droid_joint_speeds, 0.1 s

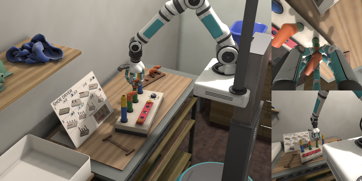R joints -20 28 111 -5 40 114, 536 159 199, 4 -5 -100, -1 -100 5, 26, tips 0 -21 146, 22 -7 146, 12 17 146, -12 17 147, -20 -6 147. Torso joints 788. Base. Camera -364 1903 1370, 39 -75 -53, -89 -46 0

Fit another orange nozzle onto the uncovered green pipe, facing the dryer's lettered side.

[0.04, 0.13, -0.15, 0.12, 0.13, -0.05, 0.93, 0.000, 0.028, -0.016, -0.040, 0.013, -0.022, -0.026, -0.026, -0.014, 0.034, -0.035, -0.022, 0.040, 0.013, -0.040, 0.000, 0.000, 0.000, 0.00]
